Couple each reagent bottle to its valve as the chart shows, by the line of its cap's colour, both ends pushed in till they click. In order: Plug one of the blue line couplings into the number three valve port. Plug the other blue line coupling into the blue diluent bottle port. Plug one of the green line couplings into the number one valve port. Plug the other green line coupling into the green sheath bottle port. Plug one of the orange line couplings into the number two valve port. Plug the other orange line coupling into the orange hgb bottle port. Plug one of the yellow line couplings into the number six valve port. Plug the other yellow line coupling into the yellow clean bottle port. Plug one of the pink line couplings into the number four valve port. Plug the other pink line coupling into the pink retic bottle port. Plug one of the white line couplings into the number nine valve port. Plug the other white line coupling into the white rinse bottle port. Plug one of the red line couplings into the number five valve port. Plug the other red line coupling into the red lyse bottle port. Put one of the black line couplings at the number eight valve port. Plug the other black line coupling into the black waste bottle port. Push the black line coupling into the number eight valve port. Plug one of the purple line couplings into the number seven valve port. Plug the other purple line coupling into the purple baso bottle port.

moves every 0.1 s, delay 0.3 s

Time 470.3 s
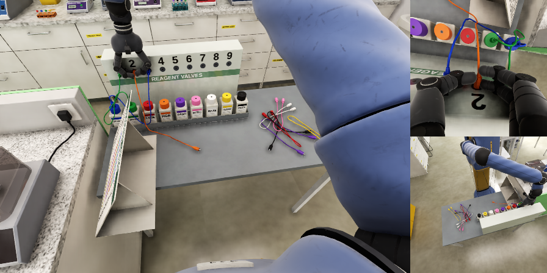C550 R426619435494600496403493478004t500485659i515509661m485513661e521508376

Rt500496499i500508499m500504498
Rt500493500i500511499m500507499
Rt500493501i500511500m500507499
Rt500494501i500507501m500506500
Ri500502500m500504500
Rt500496501
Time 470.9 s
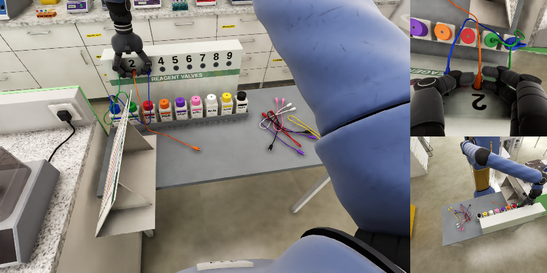C550 R427620435494600496403493478014t500481658i515517659m485518660e521508376

hold
R500499499
R500499498
R501499496m500500501
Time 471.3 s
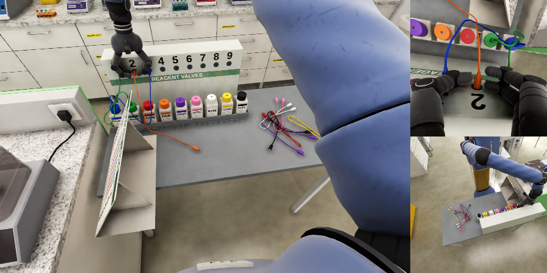C550 R427619435494600496403493478021t500478658i515521660m485522660e521508376

R501498492m500499501
R502497487e503499501
R502492484t500499501m500498500e505495500
R502485483t500501500e506492499
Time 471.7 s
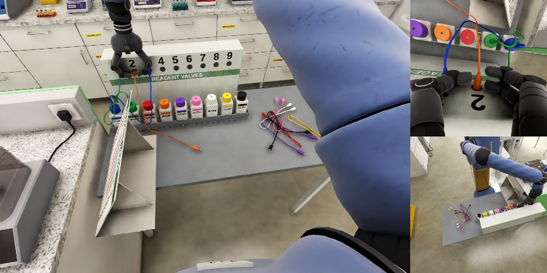C550 R427619434494600495403493478022t500477658i515521660m485523660e521508376

R502478484500499500500t500502500e505487497
R503472485500497500500
R506474487499492500500
R512483490499485500500
